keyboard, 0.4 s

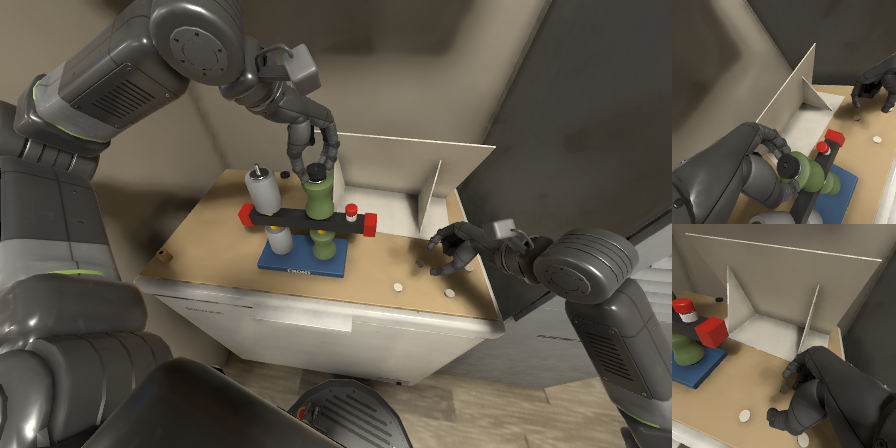R 196 398 268, -50 87 8, 15 0 99, 32, tips 16 15 124, 15 79 125, 6 43 74, -10 40 66, -22 39 59. L -41 218 334, 0 100 -1, -63 -1 -78, 38, tips 16 -21 124, 24 -74 126, 6 -73 126, -10 -40 62, -22 -39 56. Base. Head 23 44. Camera 1357, -2 73 68, 100 2 0

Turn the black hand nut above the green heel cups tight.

L> d1 r1 q18 x1 ring 0 0 3 little 0 0 2
